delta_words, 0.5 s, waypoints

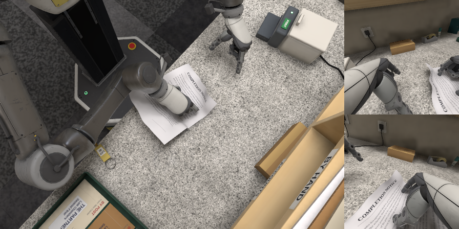R 46 936 271, 26 93 26, 68 2 -74, 43, tips 12 10 134, 16 92 135, 7 47 80, -11 44 72. L 171 875 394, -29 91 -31, -75 -2 66, 71, tips 9 9 133, 17 -111 135, 7 -47 80, -11 -43 72. Camera 953, -1 97 23, 100 1 0

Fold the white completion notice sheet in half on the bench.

R right 8 down 1 ccw 3 open 2t500498500i500500500m500500500r500500500 L right 0 close 1t501500500i500500500m500500500r500500500
